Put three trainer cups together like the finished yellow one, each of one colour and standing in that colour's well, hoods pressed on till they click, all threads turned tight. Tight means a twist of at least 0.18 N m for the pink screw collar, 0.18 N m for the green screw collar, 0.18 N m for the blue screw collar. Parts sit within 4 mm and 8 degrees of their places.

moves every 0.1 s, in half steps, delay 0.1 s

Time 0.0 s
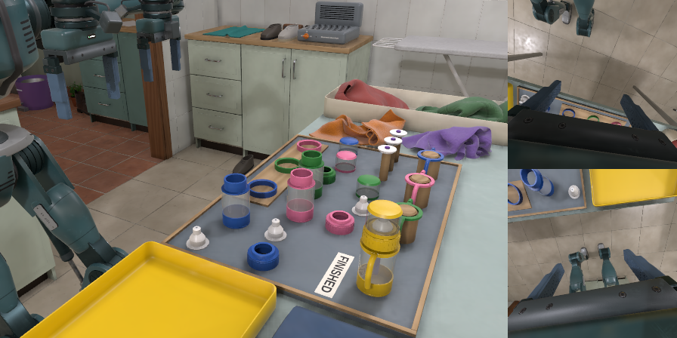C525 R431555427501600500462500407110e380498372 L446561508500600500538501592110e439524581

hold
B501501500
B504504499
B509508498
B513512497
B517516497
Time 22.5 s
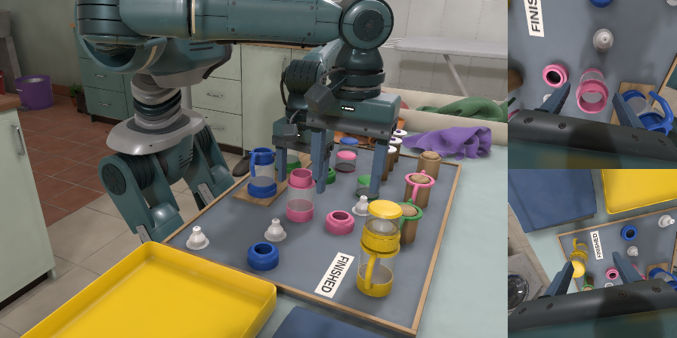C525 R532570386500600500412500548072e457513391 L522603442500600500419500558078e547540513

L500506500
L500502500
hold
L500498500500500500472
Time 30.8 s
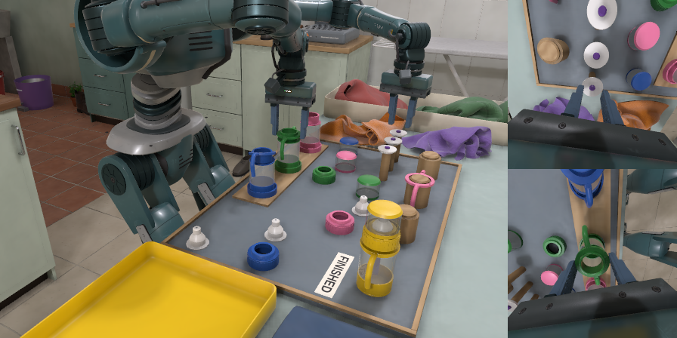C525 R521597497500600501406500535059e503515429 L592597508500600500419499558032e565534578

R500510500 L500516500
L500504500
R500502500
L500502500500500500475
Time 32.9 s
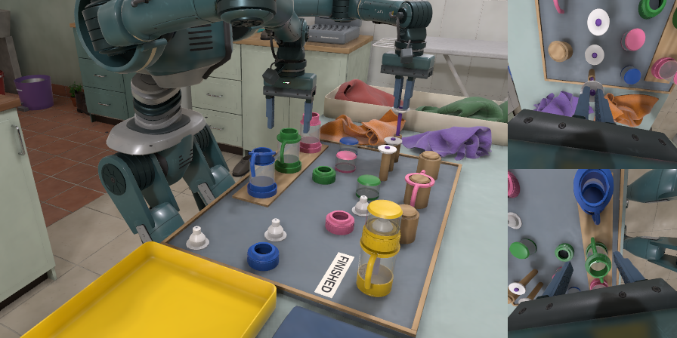C525 R519588484500600501406500535075e492509415 L588579508500600500419500558011e565527580

R481500395498500502463 L403478484500500500500
R483500395 L395490483e500488496
R483500395500500500500 L393490481
R481500395 L391490481
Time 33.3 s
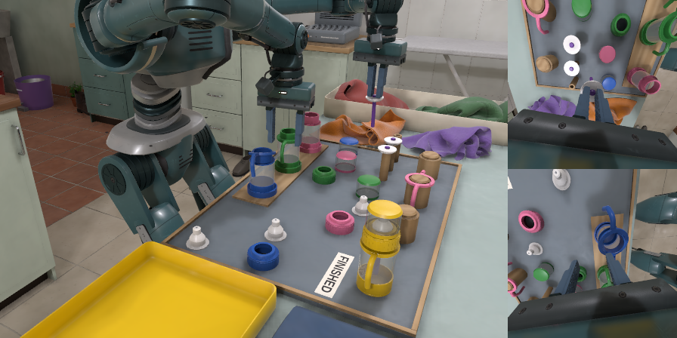C525 R516588464500600500406500535044e479509403 L570574505501600500419501558011e565525580

R480502397 L393488481
R482508399 L395488481
R484520399e425514471 L395490481
R484542411e443518479 L395490483
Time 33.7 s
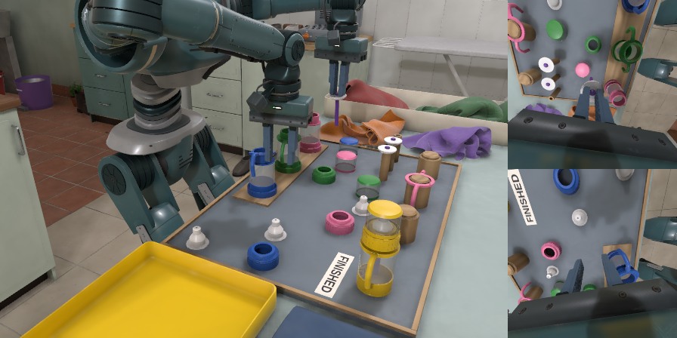C525 R512589438500600501406500535034e455512390 L544571500501600500419500558011e566522570

R487562429 L399494484
R492568456 L417520486
R497560480 L440548489
R500538494 L468562495
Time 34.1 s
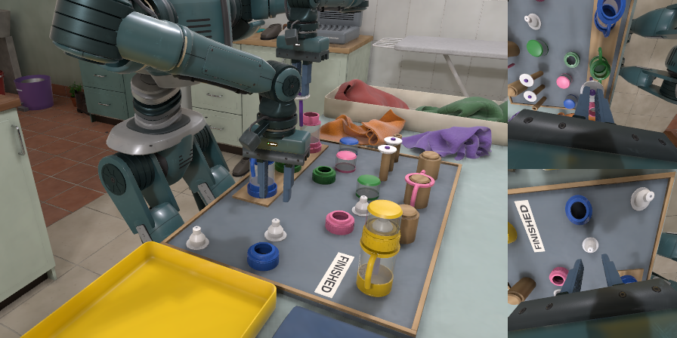C525 R510602425500600501406500535034e451519388 L524574497500600501419500558011e566523558

R500516500 L490560500
L500540500
L502516500
hold
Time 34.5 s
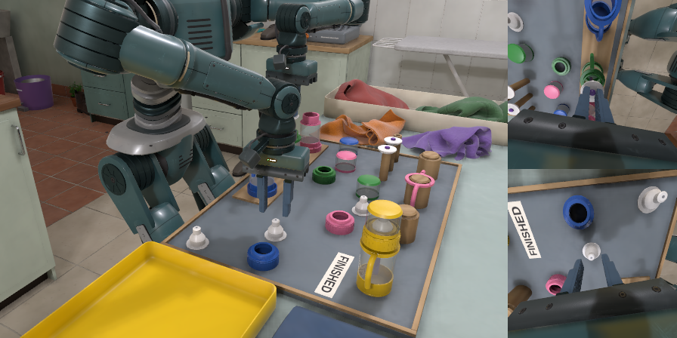C525 R510606424500600500406500535034e451520388 L521584496500600500419500558011e566529557

L500500500
hold
hold
L500522500e500504500
L498540502
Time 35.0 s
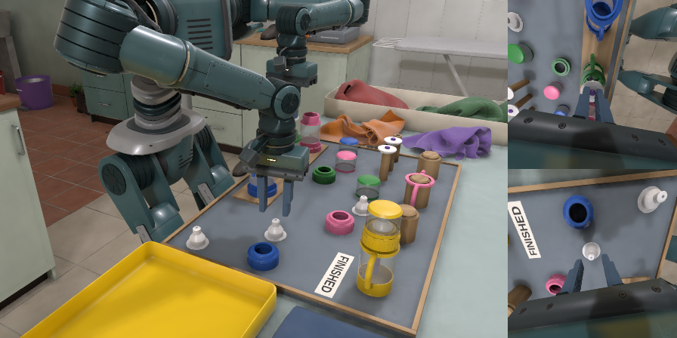C525 R510606424500600500406500535034e451520388 L521586496500600500419500558011e566529557

L498536502
L500520500498500500500
L500512500
L500508500
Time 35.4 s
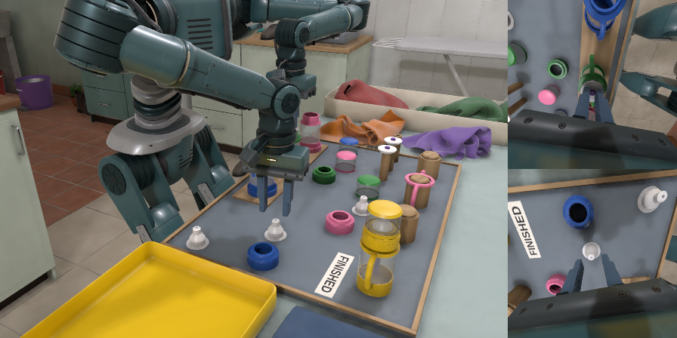C525 R510606424500600500406500535034e452520388 L521592497500600500419500558011e566532557

hold
L500502500500500500515
hold
hold
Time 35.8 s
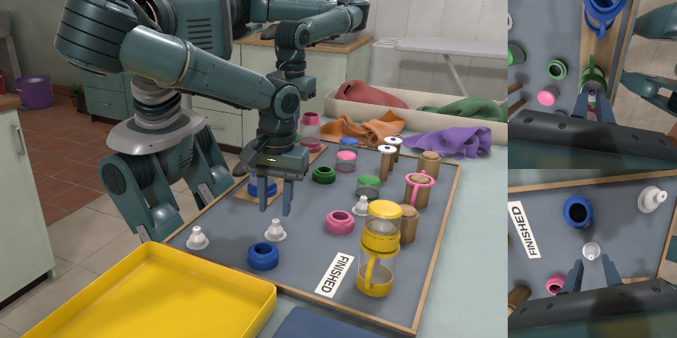C525 R510606424500600500406500535034e452520388 L521592497500600500419500558024e566532557

hold
L502498500
L506482496
L514468491500498500540
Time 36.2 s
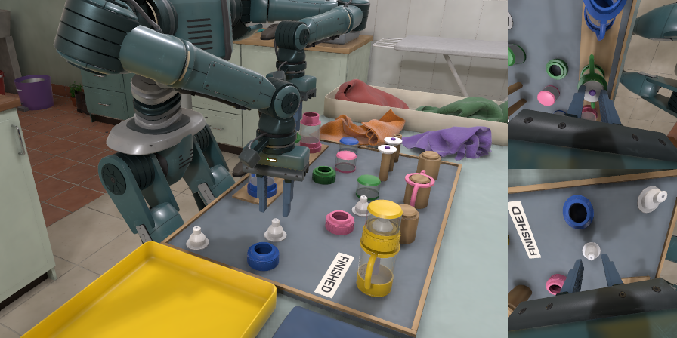C525 R510606425500600500406500535034e452520388 L521591496500600500419500558026e566531557

L541478472500498500540
L572496453500496500540
L591506442500496500540
L593510442500496500538
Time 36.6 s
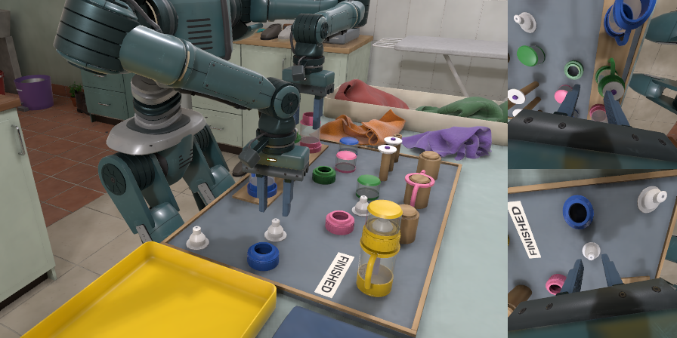C525 R510606424500600500406500535034e452520388 L535588488500600500417500556053e566530557

L591510440500496500500
L591512440500494498500
L591512440500494498500
L591512442
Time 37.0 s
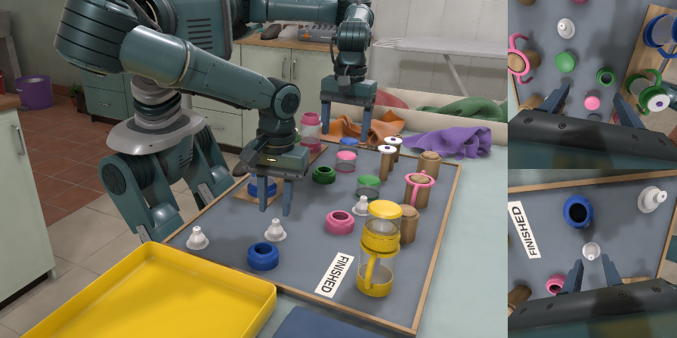C525 R510606424500600500406500535034e452520388 L555591475500600500415500553082e565531549

L591514440498496500500
L591514440498494500500
L591512440500494498500
L589512442500496498500
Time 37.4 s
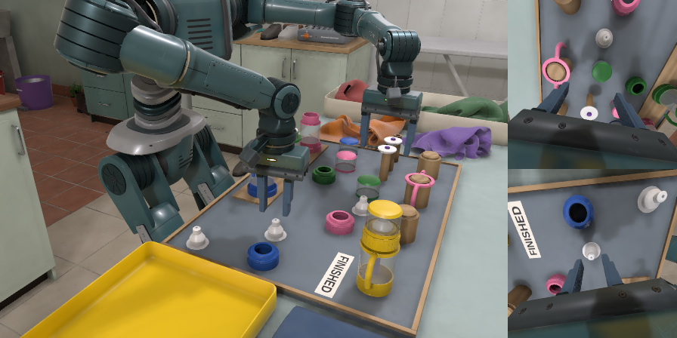C525 R510606425500600500406500535034e452520388 L575593462499600500413499549082e561533536

L572518451
L554524464498498498500
L529520479
L510510490
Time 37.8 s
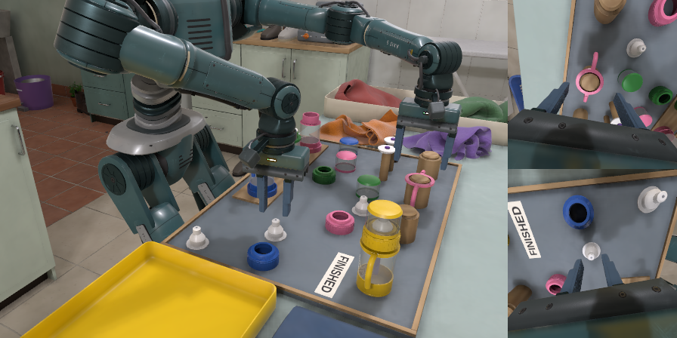C525 R510606424500600500406500535034e452520388 L587597454499600500412499548082e554535522

L502504498500500498500
hold
hold
hold
L498514498
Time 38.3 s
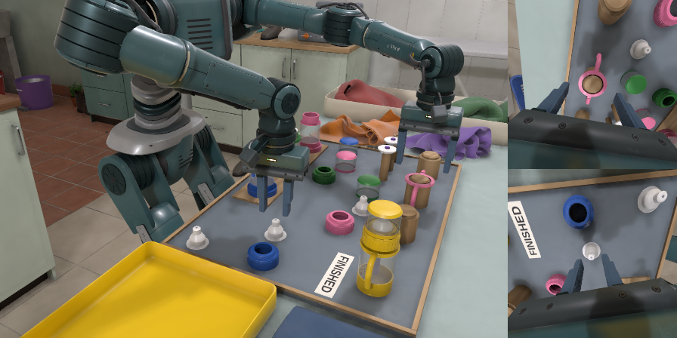C525 R510606424500600500406500535034e452520388 L588598454500600500412500548082e554535521

L498530496
L498538496
L500536498
L500524500
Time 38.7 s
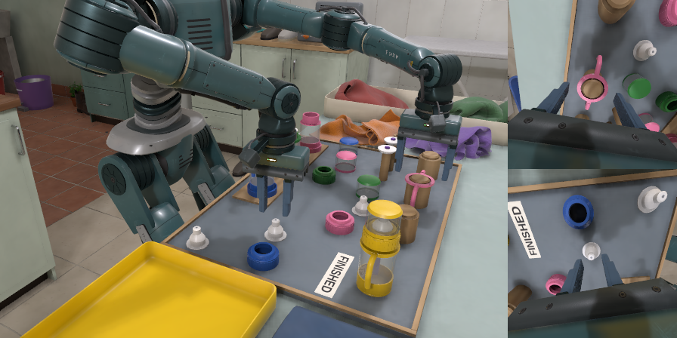C525 R510606424500600500406500535034e452520388 L587604454500600500412500548082e552539519

L500514500
hold
hold
L500500500500500500471
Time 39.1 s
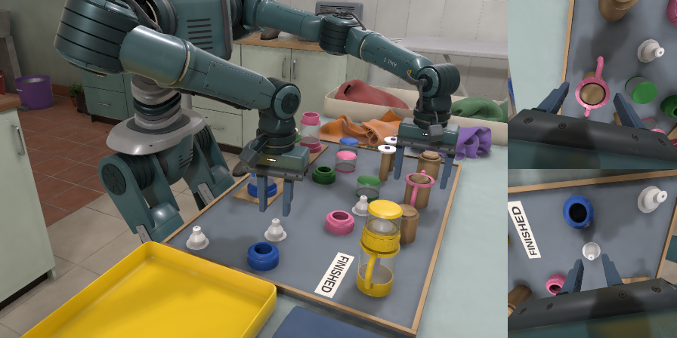C525 R510606424500600500406500535034e452520388 L587607454500600500412500548082e551540519

hold
hold
hold
hold
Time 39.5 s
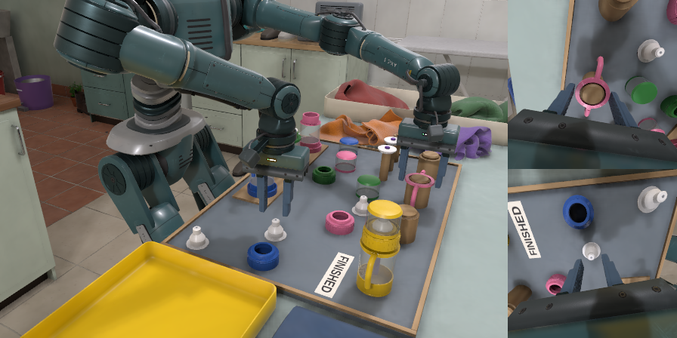C525 R510606424500600500406500535034e452520388 L587607454500600500412500548060e551540519

hold
L500496500
L500482500
L500462500
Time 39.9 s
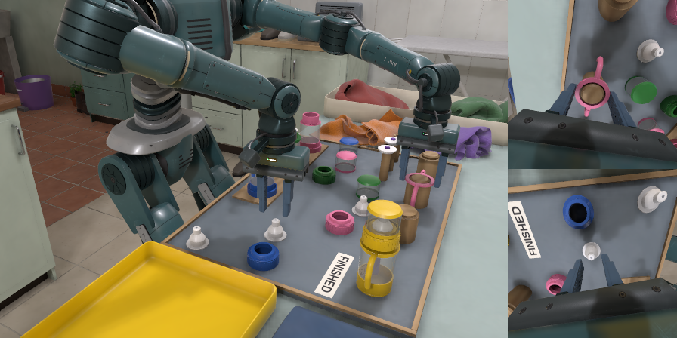C525 R510606424500600500406500535034e452520388 L587605454500600500412500548059e552539519

L498436500
L496414506500498500500
L487408521500496500500
L474416539500496500500
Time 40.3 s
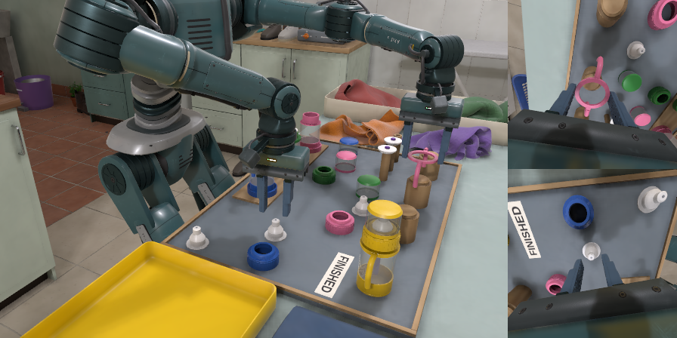C525 R510606424500600500406500535034e452520388 L586588455501600500411501546059e557530525

L459438560500496502500
L449462578502496502500
L444482588502496502500
L442494588500496502500
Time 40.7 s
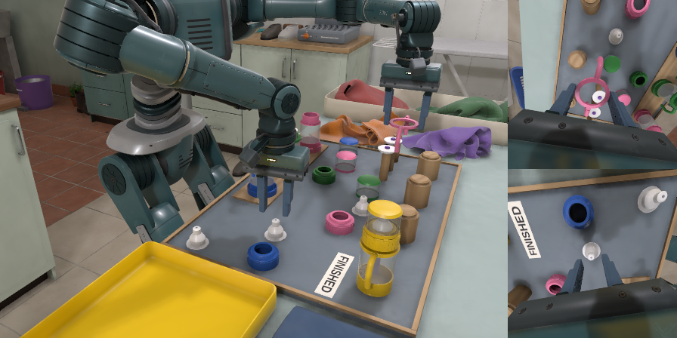C525 R510606424500600500406500535034e451520388 L576579471501600500410501544059e565526546

L442500588500496502500
L440504587502496502500
L440504587502496502500e502494582
L440504589502496502500
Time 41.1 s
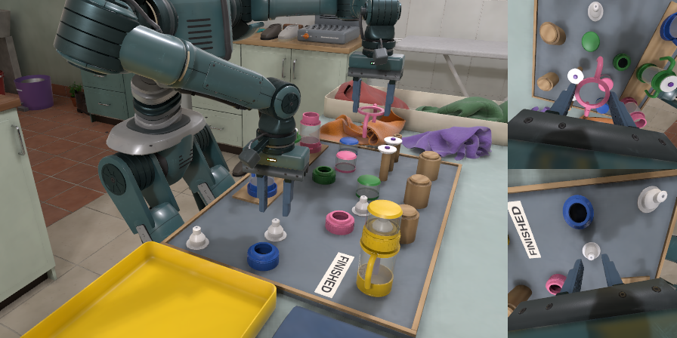C525 R510606424500600500406500535034e451520388 L563579490501600500409501541059e567525566

L440504589500496500500
L442504588500496502500
L442504586502496502500
L440506587502496502500
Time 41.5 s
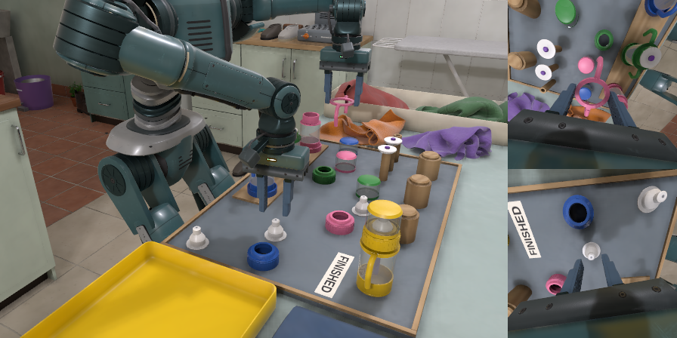C525 R510606424500600500406500535034e451520388 L550579509501600500408501538059e564525583

L440514585500496502500
L444524582500496502500
L461538558
L479546531502498500500
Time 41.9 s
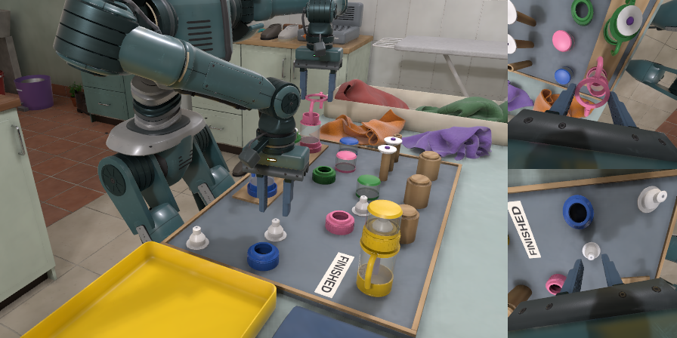C525 R510606425500600500406500535034e451520388 L539584525500600499407501536059e558528599

L491532512
L498514504e498500500
Le500492504
hold
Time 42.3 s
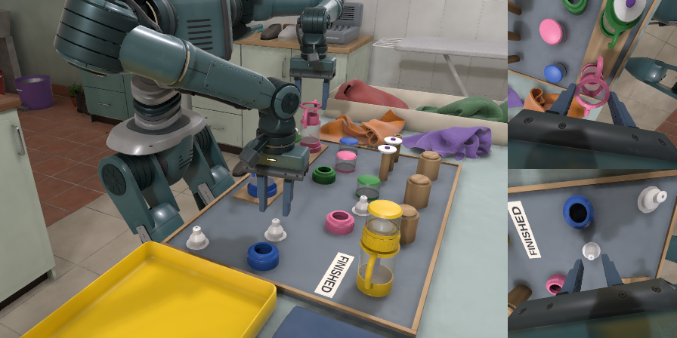C525 R510605424500600500406500535034e451520388 L538588527500600500407500536059e558530600

hold
hold
L500520500
R500504500 L502538500500498502500
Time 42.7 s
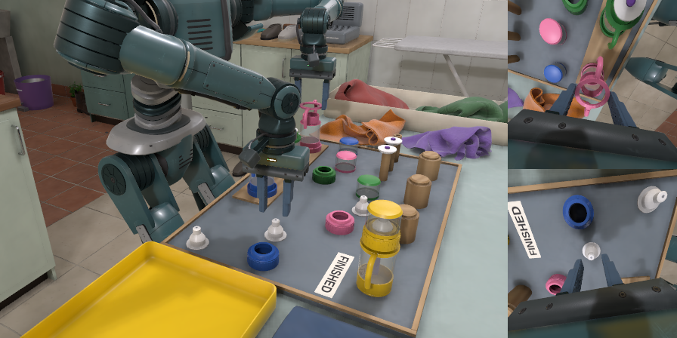C525 R510606424500600500406500535034e451520388 L538590527500600500407500536059e558530600

R502524500 L502536500
R504540500 L502524500
R504534500 L500520500
R502518500500500500474 L500520500
